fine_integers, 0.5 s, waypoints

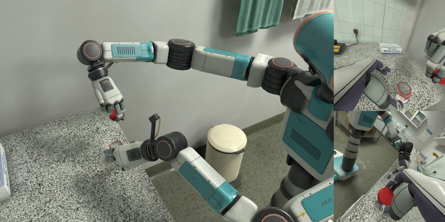R 551 -394 1055, 0 1 -100, -14 99 1, 41, tips 15 15 122, 24 71 123, 6 71 123, -8 29 65, -16 31 56. L 583 -281 1002, -2 -74 -67, -100 3 0, 81, tips 15 1 122, 24 -94 122, 6 -96 123, -9 -32 79, -18 -32 71. Camera 741 352 1717, -35 -67 -65, -89 46 -1
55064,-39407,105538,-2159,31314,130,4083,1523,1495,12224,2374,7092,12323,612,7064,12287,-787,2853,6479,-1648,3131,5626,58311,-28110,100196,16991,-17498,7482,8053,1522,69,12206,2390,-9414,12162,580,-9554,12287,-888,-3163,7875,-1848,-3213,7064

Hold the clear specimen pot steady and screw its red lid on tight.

55051,-39423,105515,-2135,31320,131,2587,1617,2896,12006,2283,6327,12209,603,6484,12116,-805,2851,6349,-1587,3143,5683,58050,-31921,94423,15345,-15800,9106,7570,1523,-211,12206,2389,-9249,12265,581,-9336,12287,-889,-3109,7748,-1811,-3223,7079
